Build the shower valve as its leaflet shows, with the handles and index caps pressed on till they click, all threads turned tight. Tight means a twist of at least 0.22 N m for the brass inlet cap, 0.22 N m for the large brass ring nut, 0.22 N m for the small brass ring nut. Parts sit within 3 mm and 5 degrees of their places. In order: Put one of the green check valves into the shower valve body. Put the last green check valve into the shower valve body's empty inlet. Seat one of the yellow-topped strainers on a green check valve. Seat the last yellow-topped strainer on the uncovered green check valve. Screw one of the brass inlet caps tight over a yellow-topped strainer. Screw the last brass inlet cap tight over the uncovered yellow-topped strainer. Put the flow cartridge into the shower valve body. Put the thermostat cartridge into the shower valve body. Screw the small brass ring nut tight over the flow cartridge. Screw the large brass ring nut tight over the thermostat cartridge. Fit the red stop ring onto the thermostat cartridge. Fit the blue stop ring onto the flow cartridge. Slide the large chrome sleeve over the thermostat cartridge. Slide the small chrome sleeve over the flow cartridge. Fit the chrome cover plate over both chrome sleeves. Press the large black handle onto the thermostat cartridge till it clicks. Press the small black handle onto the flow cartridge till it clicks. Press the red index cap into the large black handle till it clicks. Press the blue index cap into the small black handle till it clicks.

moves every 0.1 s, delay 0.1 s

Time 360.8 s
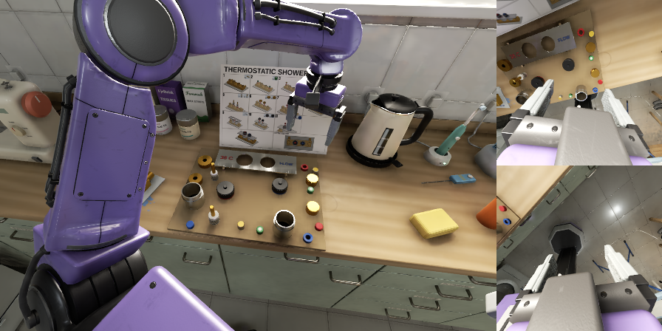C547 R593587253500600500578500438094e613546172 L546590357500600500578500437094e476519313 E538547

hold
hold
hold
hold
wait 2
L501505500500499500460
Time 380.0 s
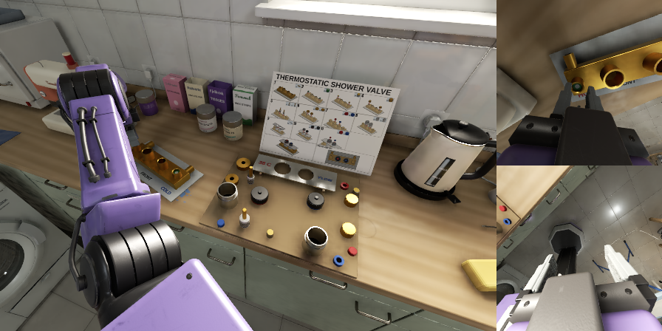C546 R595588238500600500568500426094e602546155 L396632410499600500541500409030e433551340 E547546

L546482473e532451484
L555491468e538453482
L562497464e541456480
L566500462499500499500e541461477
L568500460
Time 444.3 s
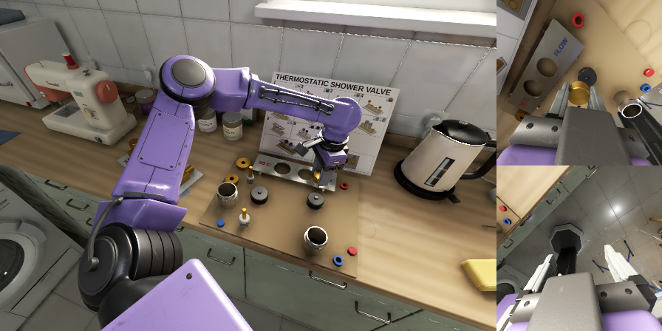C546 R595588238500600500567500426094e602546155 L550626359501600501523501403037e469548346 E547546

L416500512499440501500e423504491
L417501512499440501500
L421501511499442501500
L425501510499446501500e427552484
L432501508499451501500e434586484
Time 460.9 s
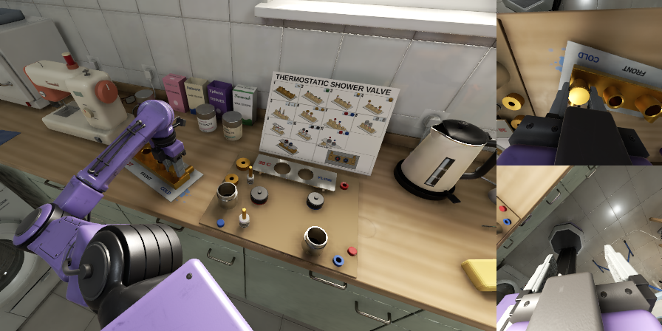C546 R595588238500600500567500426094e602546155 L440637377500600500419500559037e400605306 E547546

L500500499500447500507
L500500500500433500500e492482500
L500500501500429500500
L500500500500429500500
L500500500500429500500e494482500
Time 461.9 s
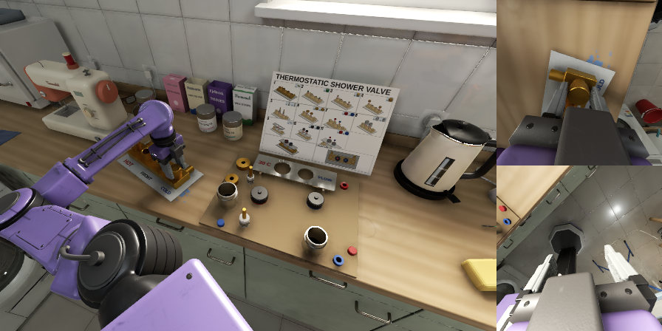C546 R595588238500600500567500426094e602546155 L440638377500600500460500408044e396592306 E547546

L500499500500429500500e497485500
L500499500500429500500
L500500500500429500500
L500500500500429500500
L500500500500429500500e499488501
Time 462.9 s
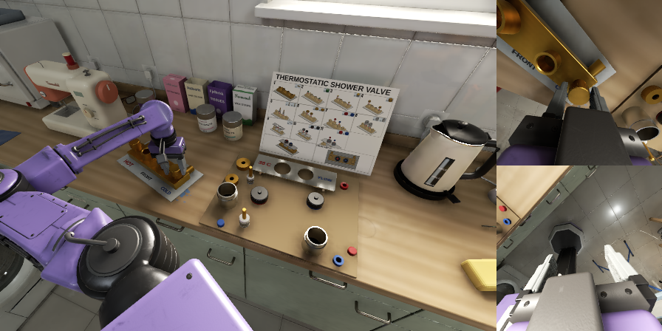C546 R595588238500600500567500426094e602546155 L440638377499600500600501509044e394580306 E547546

L500500500500429499500e500488500
L500499500500433499500
L500500500500452500500
L500499500500474500500
hold
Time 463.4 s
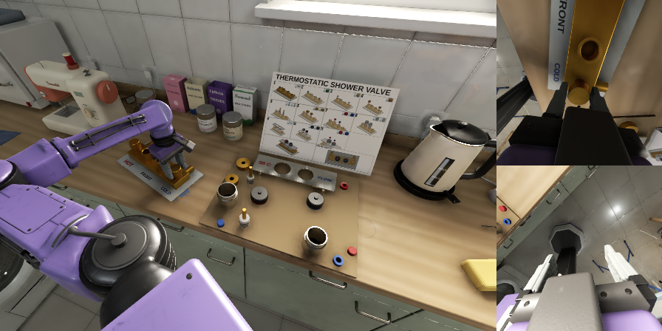C546 R595588238500600500567500426094e602546155 L440638377500600500555500584044e394574307 E547546

hold
hold
hold
L500500500500523500482
L500500500500546500500
L500500500500564500500e500514498
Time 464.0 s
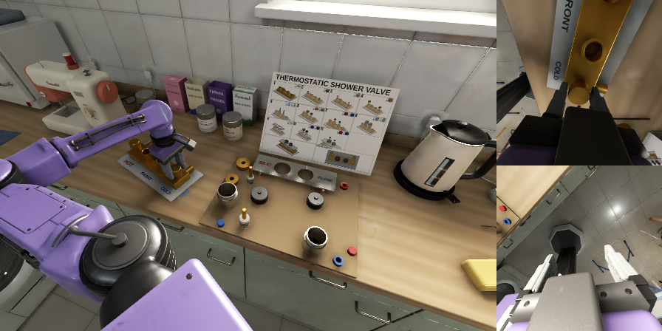C546 R595588238500600500567500426094e602546155 L440638377500600500555500583042e394574307 E547546

L500500500500569500500
L500500500500570500500
L500500500500570500500
L500500500500570500500e500516498
L500500500500570500500
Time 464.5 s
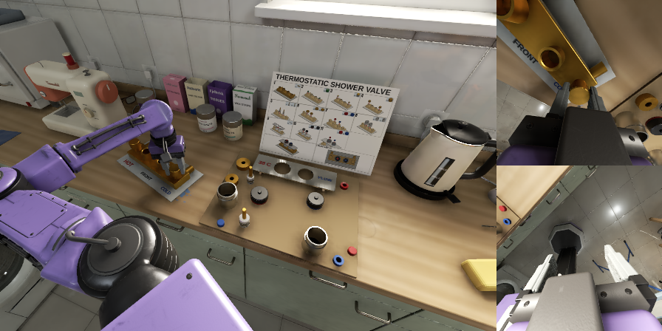C546 R595588238500600500567500426094e602546155 L440638377500600500600500502037e394579306 E547546

L500500500500571500500
L500500500500571500500
L500500500500571500500
L500500500500570500500e502516499
L500500500500570500500
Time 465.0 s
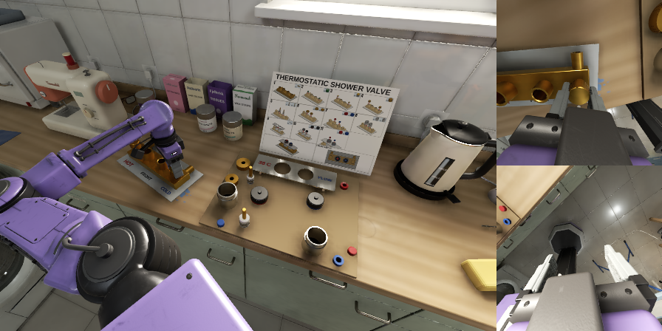C546 R595588238500600500568500426094e602546155 L440638377500600500553500415037e395585306 E547546

L500500500500570500500
L500500500500571500500e504517500
L500500500499571500500
L500500500499571500500
L500500500499570500500e505519500
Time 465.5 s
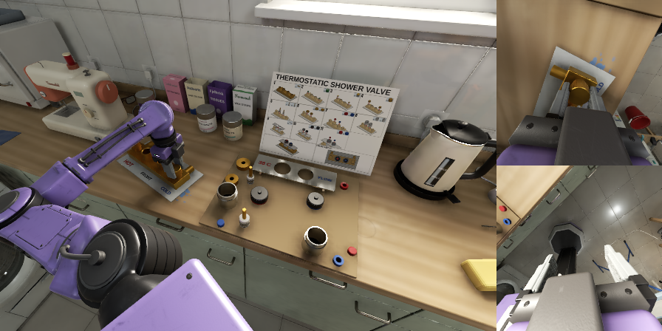C546 R595588238500600500567500426094e602546155 L440638377500600500455500411037e396592306 E547546

L500500500499570500500
L500500500499570500500
L500500500500570500500
L500500500500569500500e507518501
L500500500500562500500
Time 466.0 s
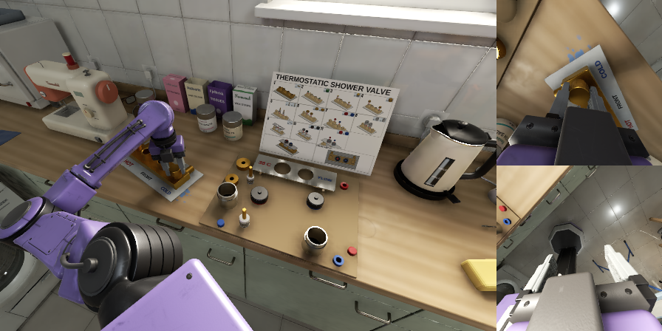C546 R595588238500600500567500426094e602546155 L440638377500600500400500491037e398600306 E547546

L500500500500552500500
L500500500500540500500
L500500500500531500500
L500500499500524500500e504509499
L500500499500517500500
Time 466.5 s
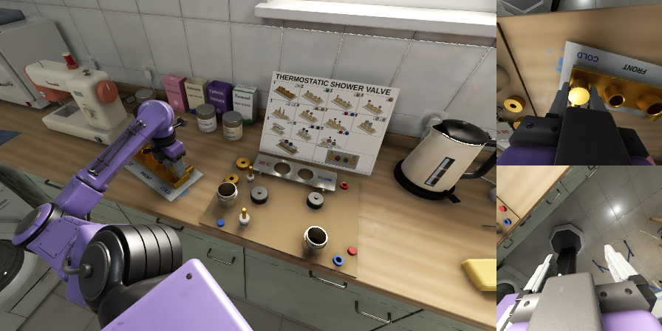C546 R595587238500600500567500426094e602546155 L440638377500600500419500559038e400605306 E547546

L500500499500511500500
hold
L500500500
hold
hold
L500500500500501500510
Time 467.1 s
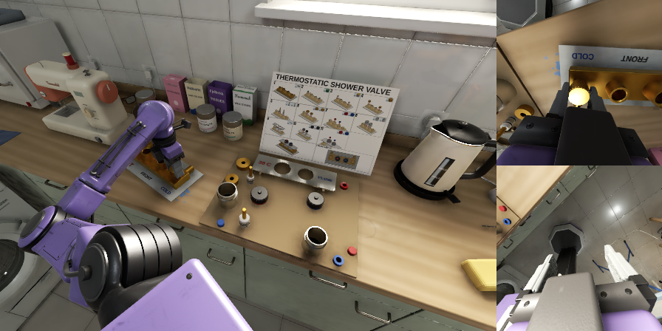C546 R595588238500600500568500426094e602546155 L440638377500600500429500571037e401607306 E547546

hold
hold
hold
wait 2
L500490500
L501478500500499500500
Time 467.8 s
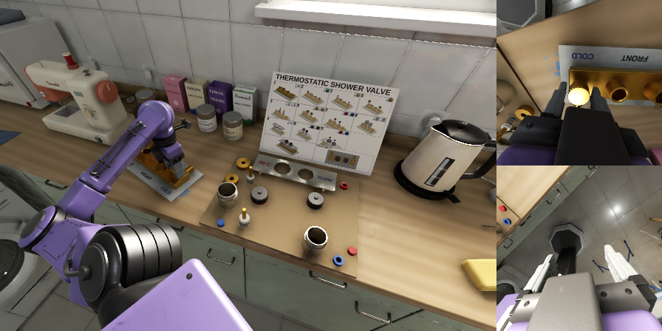C546 R595588238500600500567500426094e602546155 L440638377500600500430500571047e401607306 E547546

L506462499500495500500
L513454498500490500476
L527460496500478500500
L541473494499466500500
L557487493499453500500
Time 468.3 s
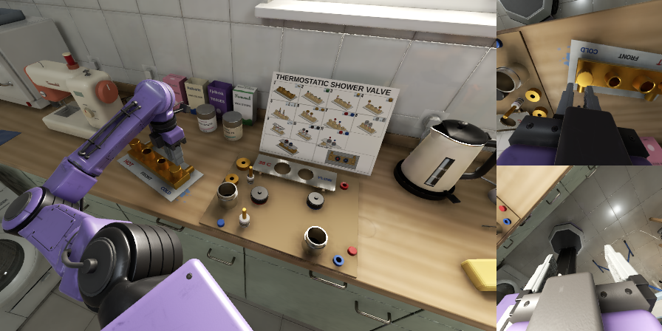C546 R595588238500600500567500426094e602546156 L445623376500600501419500559023e399596310 E547546

L569495492499444500500
L575499493500438500500
L578500495500435500500
L579500498500434499500
L578500501500435499500
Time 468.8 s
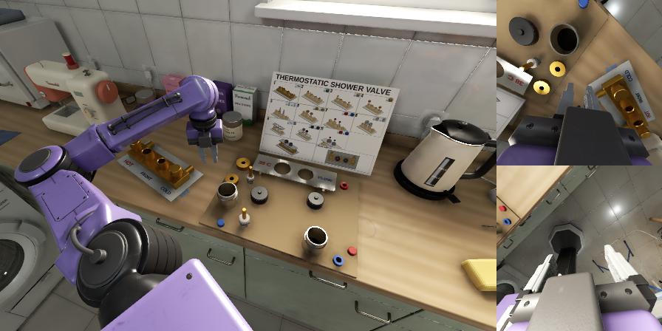C546 R595588238500600500567500426094e602546155 L474621373499600500402499480023e405582324 E547546

L570500504501441499500
L560500506501449500500
L544501506501462500500
L529502505501475499500
L514506503501487499500
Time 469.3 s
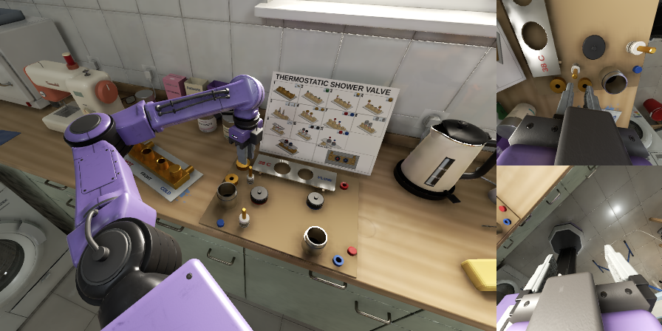C546 R595588238500600500567500426094e602546155 L500621374499600500442499418023e422574340 E547546

L505509502
L501508501
hold
L500502500500500500500
hold
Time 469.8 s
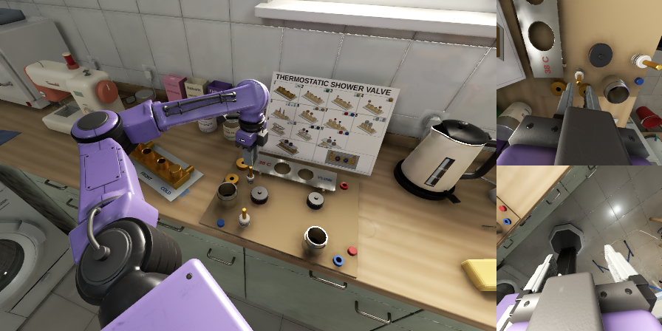C546 R595588238500600500567500426094e602546155 L502624375500600500449500414023e425573342 E547546

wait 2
L500501500
L500504500
L500513500
L500522500
L500527500
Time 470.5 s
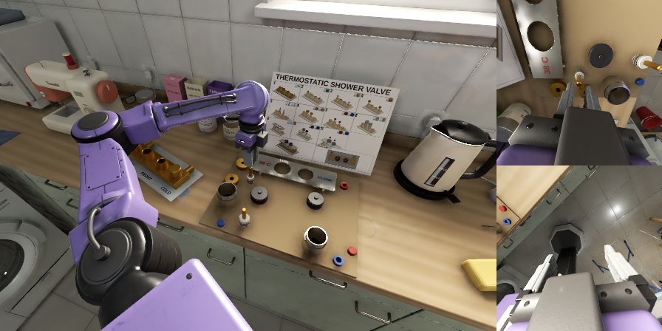C546 R595588238500600500567500426094e602546155 L502625375500600500449500414023e425574342 E547546

L500526500
L499524500
L500521500
L500514500
L500508500
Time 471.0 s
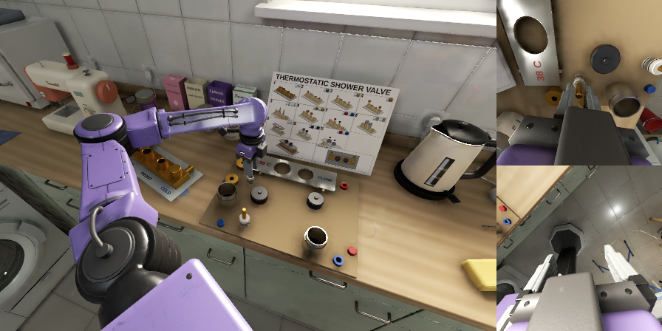C546 R595588238500600500567500426094e602546155 L502636375500600500449500414023e425575342 E547546

hold
hold
hold
L500499500500500500477
hold
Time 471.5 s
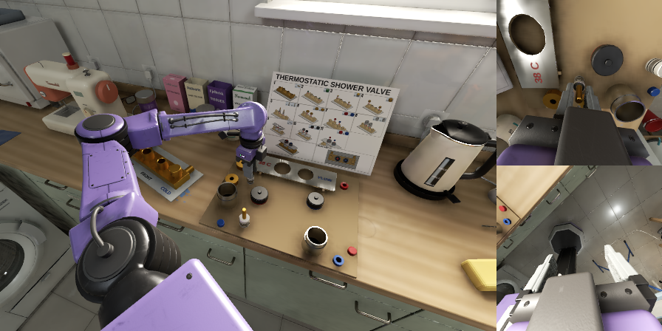C546 R595588238500600500567500426094e602546155 L502638375500600500449500414023e425575342 E547546

hold
hold
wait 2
L500489500
L499477500
L494459501
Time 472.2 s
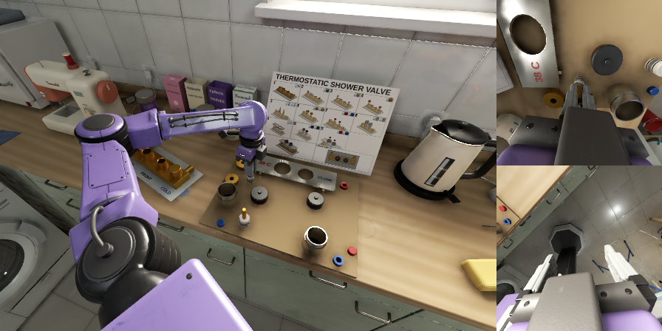C546 R595588238500600500568500426094e602546155 L502636375500600500449500414011e425575342 E547546

L485449502
L469452504500499500500
L452464507
L435481510499498500500
L423492512499498501500
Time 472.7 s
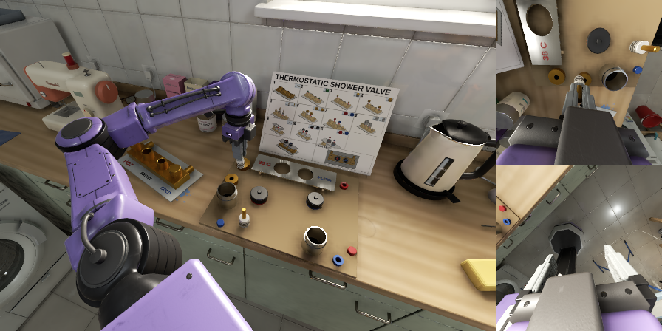C546 R595588238500600500568500426094e602546155 L491619377501600501449501414011e419575338 E547546

L417499513499498501500
L414500513500498501500
L414500513500498501500
L414500513500498501500
L416501512500498501500
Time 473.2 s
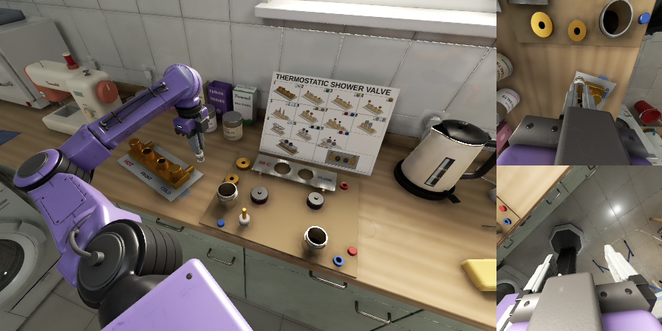C546 R595588238500600500568500426094e602546155 L457618383501600500452500412011e404583323 E547546

L420501512500498501500
L432502510500498501500
L446503507
L466507504
L481510502
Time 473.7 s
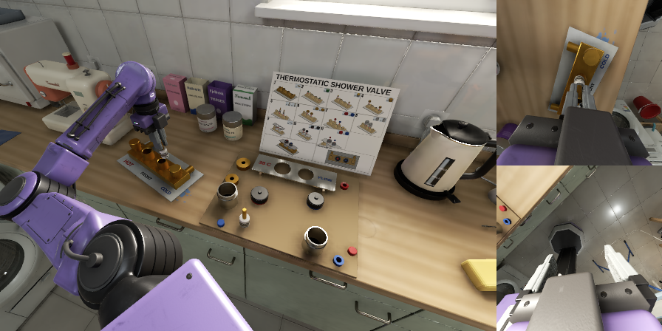C546 R595588238500600500567500426094e602546155 L429618387501600500454500411011e399589313 E547546

L492509501
hold
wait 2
L501500500
hold
L501501500
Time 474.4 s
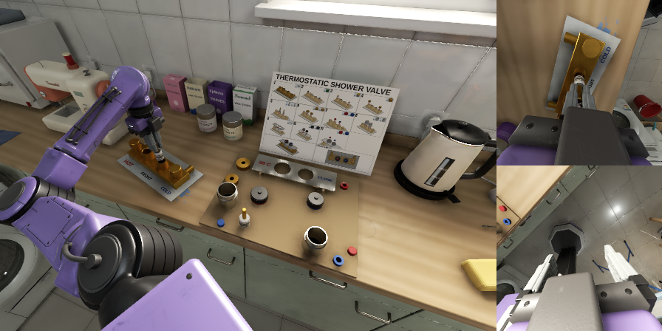C546 R595588238500600500567500426094e602546155 L425621388500600500454500411011e398590312 E547546

L500502500
L500505500
L500509500
L500512500
L500514500
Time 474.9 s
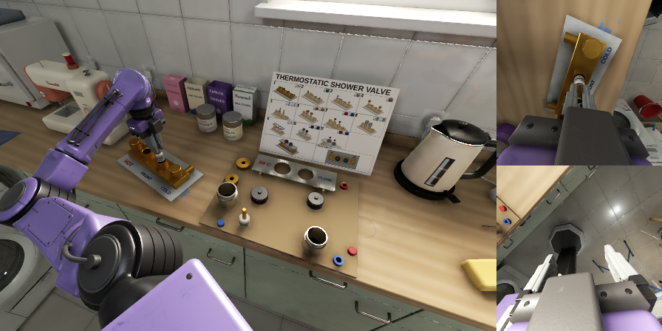C546 R595588238500600500568500426094e602546155 L425623388500600500454500411011e398591312 E547546

L500513500
L500513499
L500513499
L500513499
L500511500
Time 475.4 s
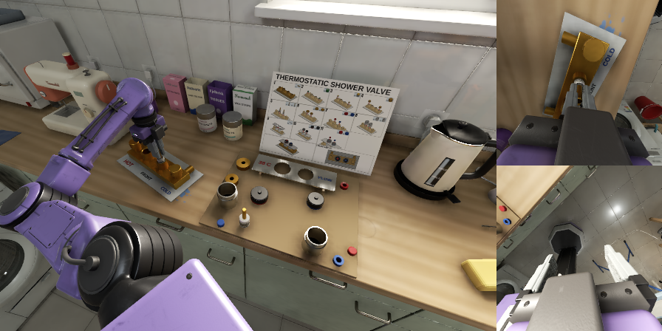C546 R595588238500600500567500426094e602546155 L425629388500600500454500411011e398593311 E547546

hold
hold
hold
hold
L500500500500500500510
hold
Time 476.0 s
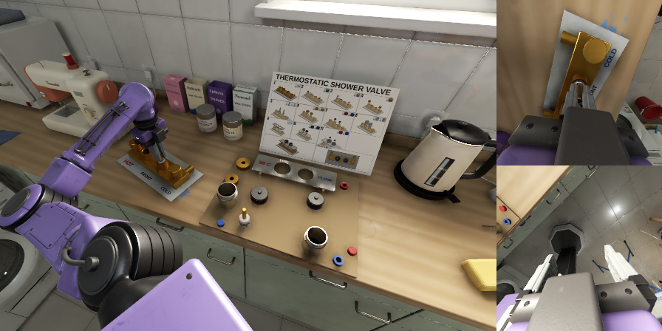C546 R595588238500600500567500426094e602546155 L425631388500600500454500411011e399594310 E547546

hold
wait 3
L500489500
L500479500
L500470500
L501469499
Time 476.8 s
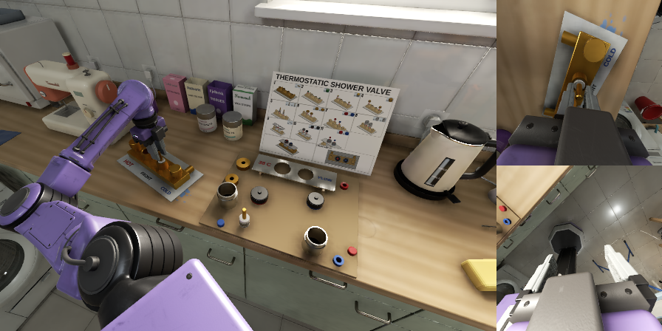C546 R595588238500600500567500426094e602546155 L425628388500600500454500411021e398593311 E547546

L505477496
L511487492500500500503
L523496483
L536499474
L550500464
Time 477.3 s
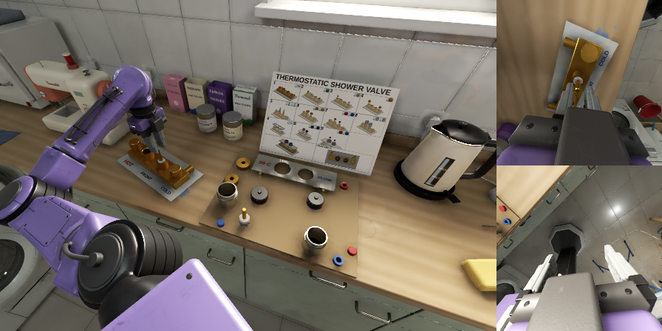C546 R595588238500600500568500426094e602546155 L428620385500600500454500411024e398589311 E547546

L560500456e497495495
L566500452e499494500
L568500450e502493506
L569500450
L569500449
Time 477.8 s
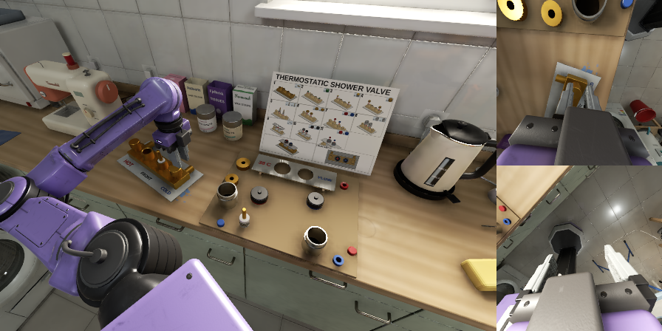C546 R595588238500600500567500426094e602546156 L452620368499600501454501411024e396587309 E547546

L569501449
L569500449
L567500451
L563500454
L553502461
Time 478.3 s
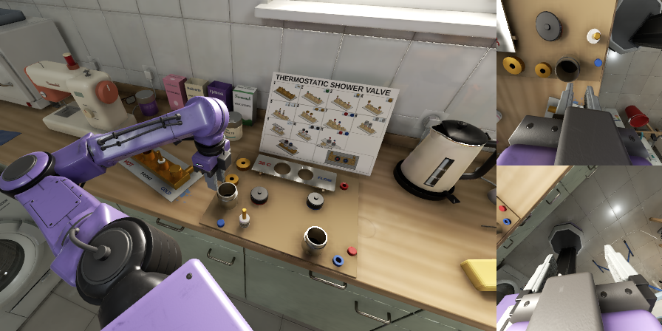C546 R595588238500600500567500426094e602546155 L481620347499600501454500411024e403581321 E547546

L541504469499500499500
L526509480
L514512489
L506510496
L502505499
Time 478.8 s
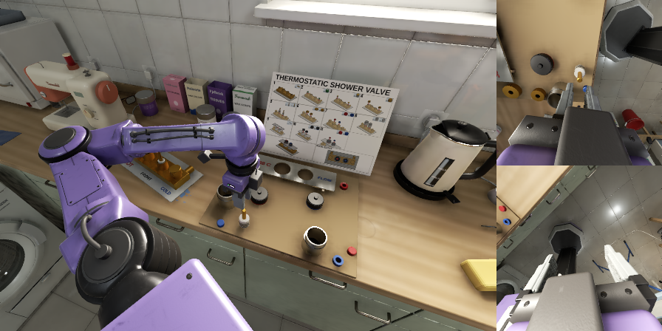C546 R595588238500600500568500426094e602546155 L496623335499600500454500411024e413577334 E547546

hold
hold
hold
L500501500
L500505499
L500514499
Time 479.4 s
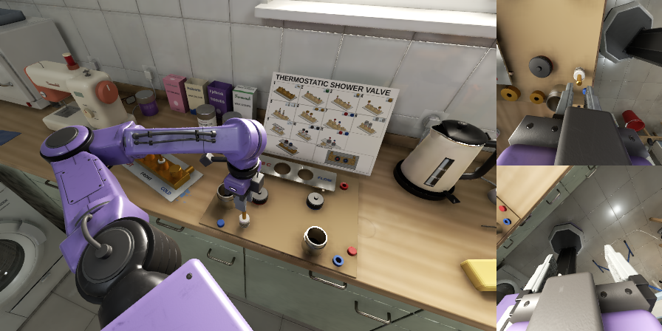C546 R595588238500600500567500426094e602546155 L497624335500600500454500411024e414577334 E547546

L500523499
L500526500
L500526500
L500523501
L500521500
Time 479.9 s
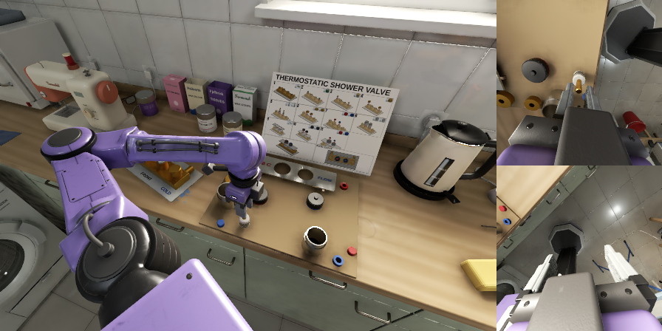C546 R595588238500600500567500426094e602546155 L497632335500600500454500411024e413578334 E547546

L500514500
hold
hold
hold
L500500500500500500476
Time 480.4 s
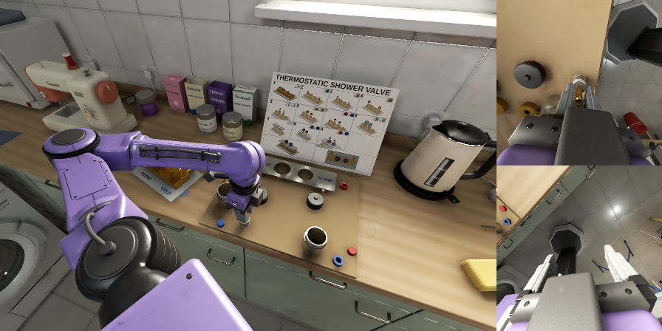C546 R595588238500600500567500426094e602546155 L497638335500600500454500411024e414578334 E547546

hold
hold
hold
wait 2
L500490500
L499478500
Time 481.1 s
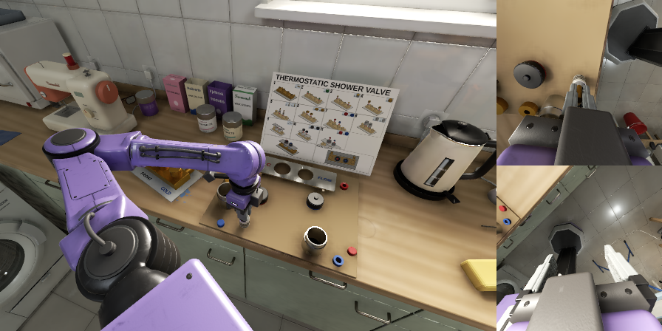C546 R595588238500600500567500426094e602546155 L497638335500600500454500411011e414578334 E547546

L495460503
L489447508
L476439517
L464439526
L450452536
